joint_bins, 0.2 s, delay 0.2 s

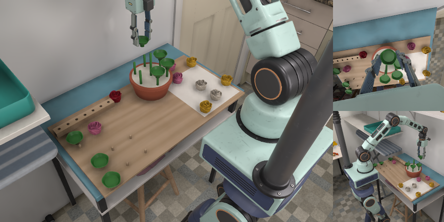R joints 9 45 5 77 -5 58 -9, 620 -67 997, 0 -1 -100, 11 -99 1, 51. Torso joints 428. Base. Camera -146 531 1586, 50 -49 -72, -67 -74 3

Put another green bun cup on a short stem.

128 130 128 133 128 121 129 83 128 128 128 128
